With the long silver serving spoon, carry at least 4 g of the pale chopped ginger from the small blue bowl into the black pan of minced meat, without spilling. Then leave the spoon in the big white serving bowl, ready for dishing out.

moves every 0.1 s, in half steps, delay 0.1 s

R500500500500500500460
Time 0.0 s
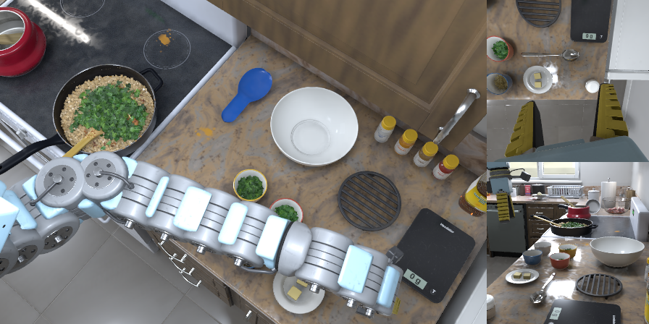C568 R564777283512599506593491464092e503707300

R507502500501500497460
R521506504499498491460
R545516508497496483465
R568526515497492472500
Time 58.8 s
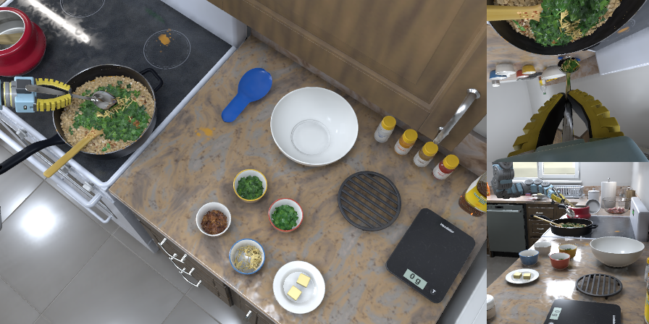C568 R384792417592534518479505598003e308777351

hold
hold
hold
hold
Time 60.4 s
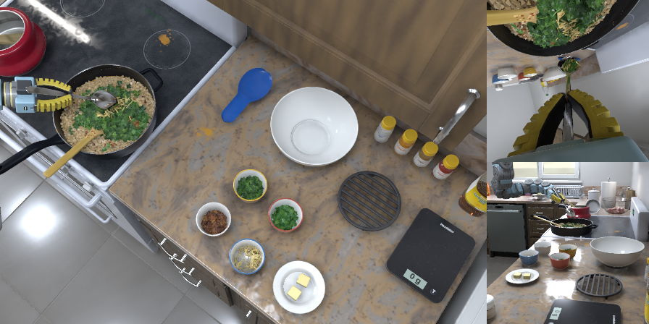C568 R385792416592535517483495598003e309777351

R511496484559532513500e505502504
R515494482568536515500e504498507
R514496485570538516500e505498509
R513498487569538514500e503494512
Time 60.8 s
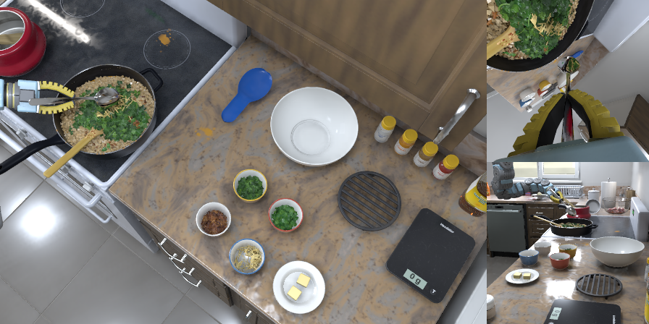C568 R388791412591539512510450586003e310777351

R510500494568540513500
R508500498568540513500e502494520
R507500503570540512500e503494521
R506502506569540510500e501488525
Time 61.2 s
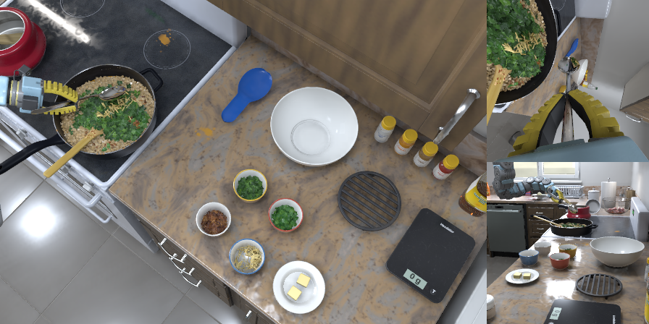C568 R390791411590543506537418543003e311776355

R514500515567540511500
R525498522562538514500
R549494531556532515500
R571490537549526515500
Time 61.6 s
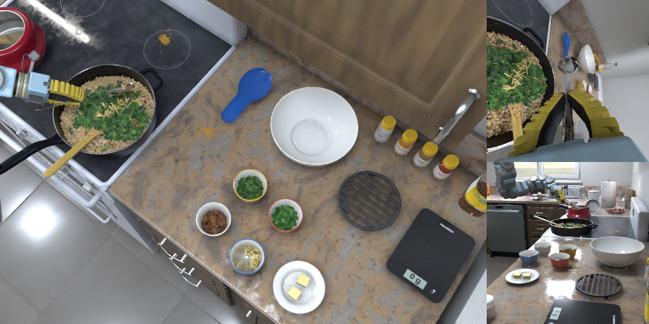C568 R394791415587550502549414487003e313774362

R594488539541518517500
R608490540536514518500e568478571
R617494535534514514500e580486566
R620494528532512511500e582482558
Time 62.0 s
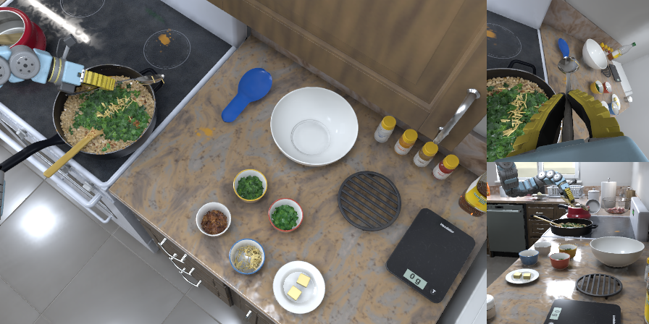C568 R415789424580560506555430455003e324769378

R621498518531512509500e585482549
R623500510529514506500e597502542
R623504503526514505500e602510534
R622508497525512506500e603504527
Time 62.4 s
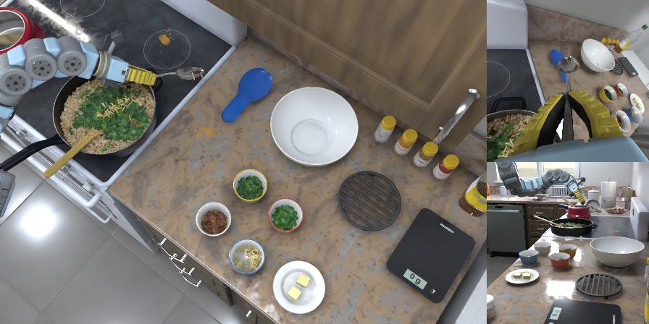C568 R442789428577563511553446435003e344767390

R620512491524512504500e599502517
R621514483522514501500e597504509
R619516477519514500500e595506503
R618518471517514501500e598510497
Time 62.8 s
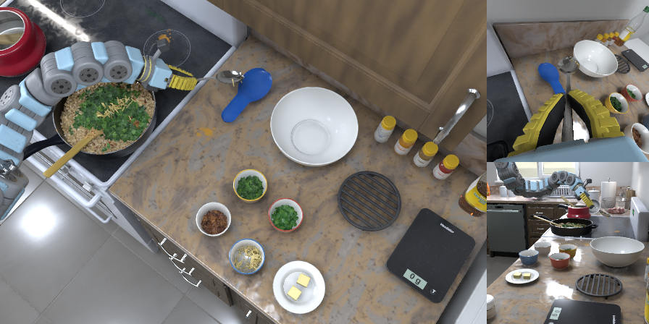C568 R469792425577563512546460421003e367768395

R615520466516512500500e598514488
R615520459515514498500e596514482
R612524453513514499500e596514477
R605524453512512500500e593516472
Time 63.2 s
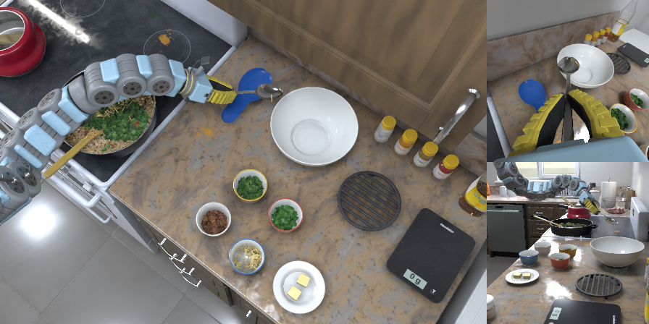C568 R495796417578562511536469412003e389771393

R595522452511512498500
R581520456508510498500
R556516469506506499500
R532512483
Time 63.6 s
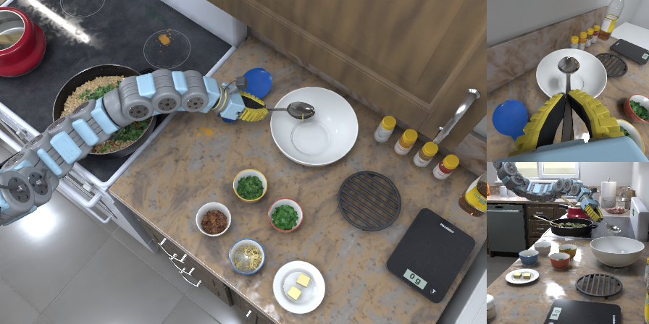C568 R515801407579560508527476407003e408774387

R512506493500502500500
R502502496
hold
hold
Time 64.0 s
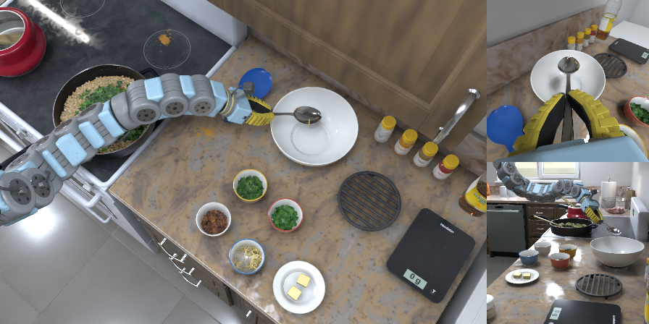C568 R517802406579560507526477406003e412774385

hold
hold
R504506500501500502500
R510512501502500503500
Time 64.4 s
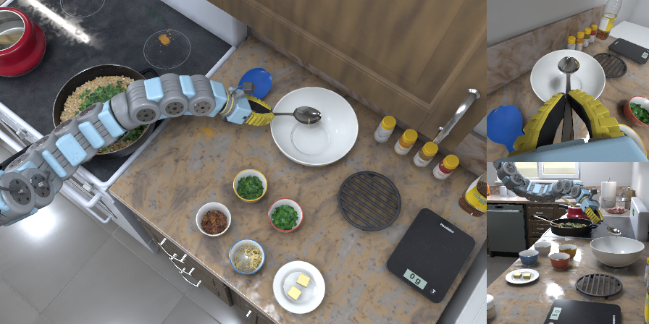C568 R517802406579560507526477406003e412774385

R518524503505500509500
R525536503507502515500
R533544501509502518500
R536546502511502519500
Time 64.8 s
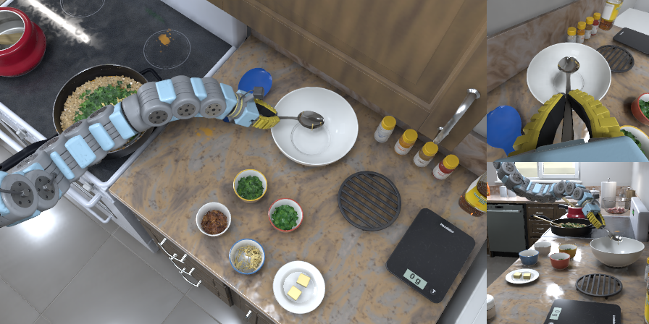C568 R522808406574566508526482405003e418774383

R533548501512504521500
R529542501513504518500
R526534501515506514500
R518532503514506512500
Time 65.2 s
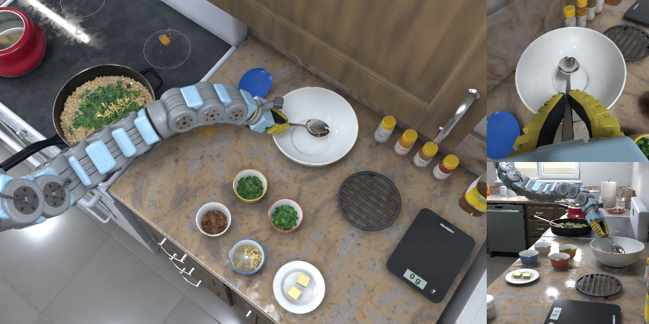C568 R529819407565575512525494403003e433772377

R517522501514506508500
R513520502513506506500
R505518501508504505500
R502514503504502502500
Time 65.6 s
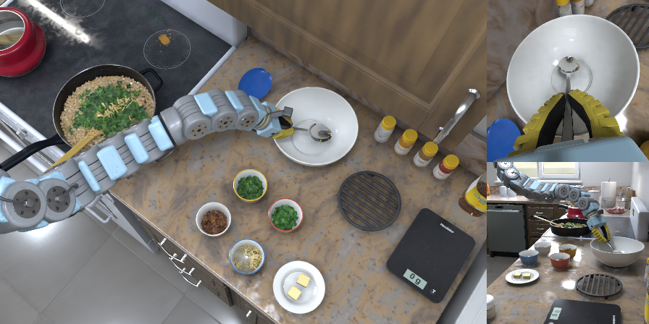C568 R532824407561578515520504402003e441771372

R501508502503502501500
R500506500
hold
R500500500501500502500
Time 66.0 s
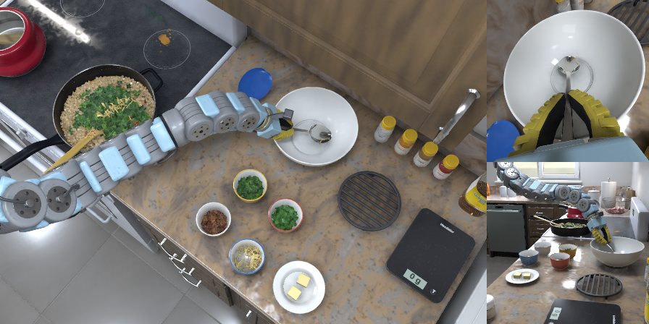C568 R533826407561578516519506402003e442772371

hold
hold
hold
R502500499501500502519
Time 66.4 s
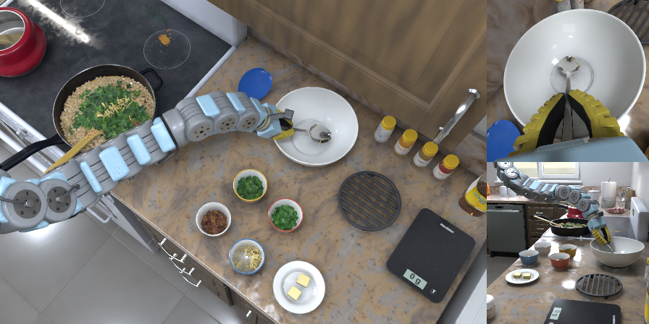C568 R532826407560578516519506402003e442771371

hold
hold
hold
R500498500
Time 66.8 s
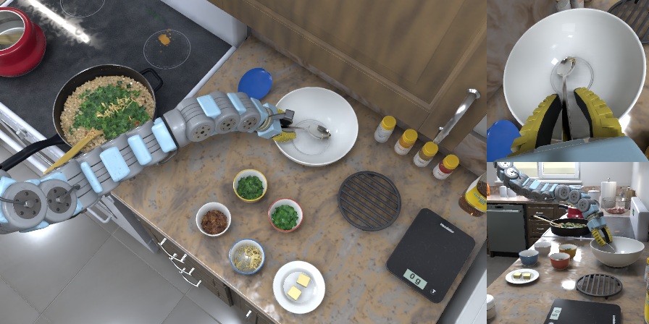C568 R533826407560578517518507402026e443771371

R500492500
R500486500
R502474499
R498464497500500500540
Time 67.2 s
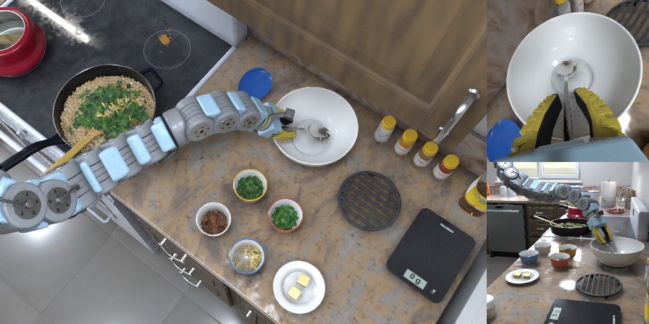C568 R533823407560578517518507402026e442770371

R491454496500500500540
R480448494498500501540
R471438494499500498540
R462440490500500500523
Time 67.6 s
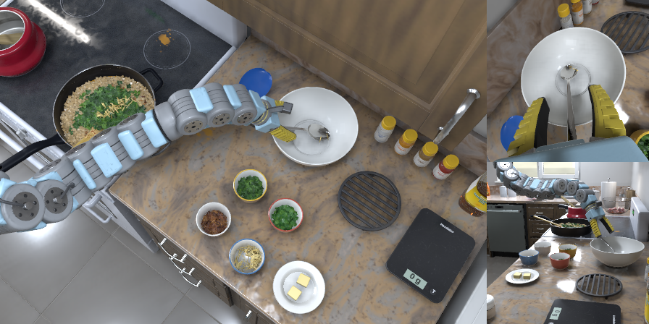C568 R530812406560578517519507402079e439767374

R462442490
R466452490
R476468496
R488480496497500499500
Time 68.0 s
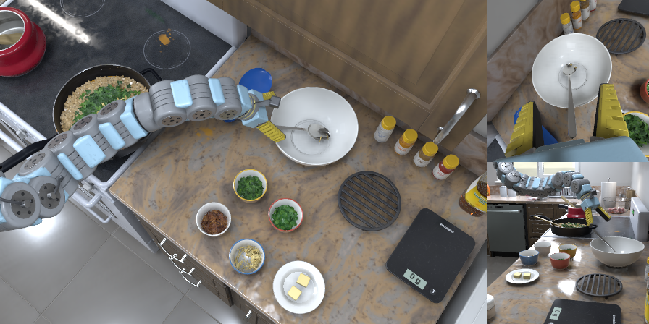C568 R522801403560578518519508402092e429762379

Re499506505
hold
R500498500
hold
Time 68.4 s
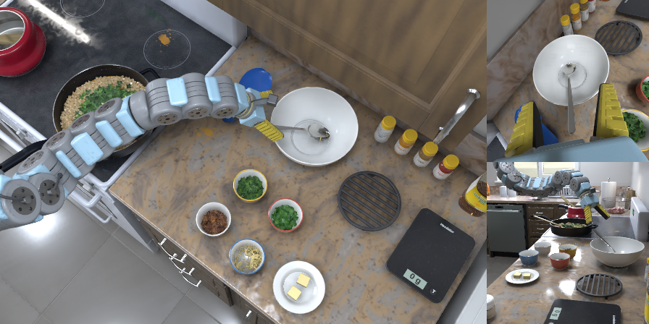C568 R521799403560578517519507402092e427762381

hold
hold
hold
hold
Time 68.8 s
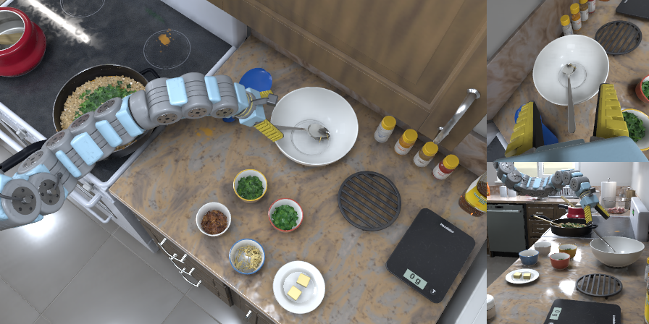C568 R521799403560578517519507402092e427762381

hold
hold
hold
hold
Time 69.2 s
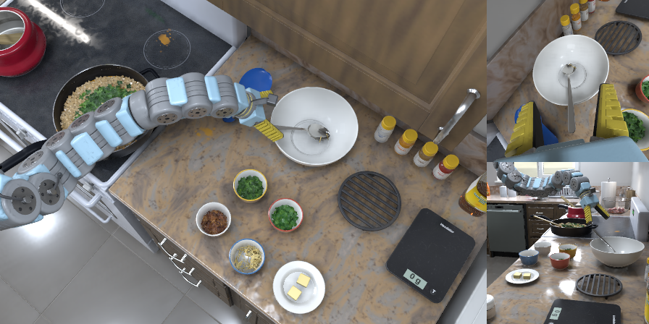C568 R521799403560578517519507402092e427761381

hold
hold
hold
hold
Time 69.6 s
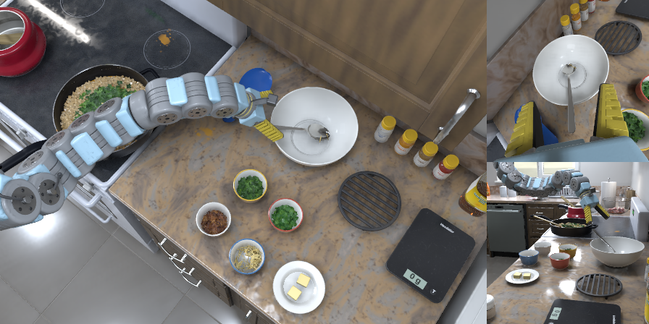C568 R521799403560578517519507402092e427761381

hold
hold
hold
hold
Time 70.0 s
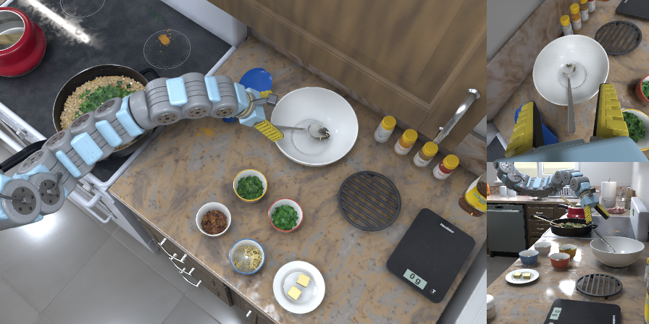C568 R521799403560578517519507402092e427761381

hold
hold
hold
hold
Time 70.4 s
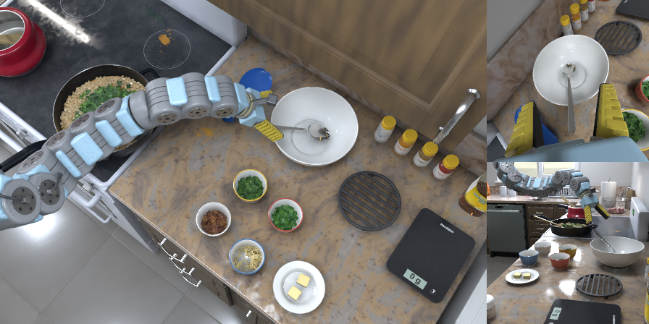C568 R521799403560578517519507402092e427761381

hold
hold
hold
hold
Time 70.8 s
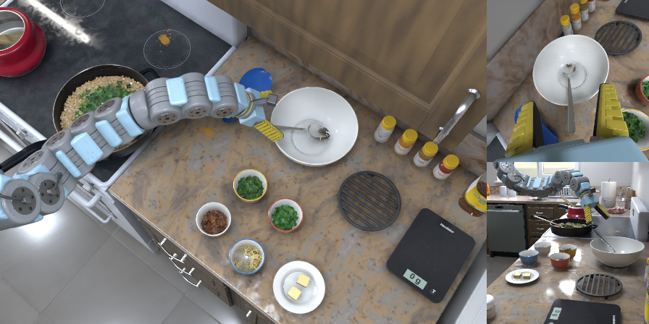C568 R521799403560578517519507402092e427761381

done
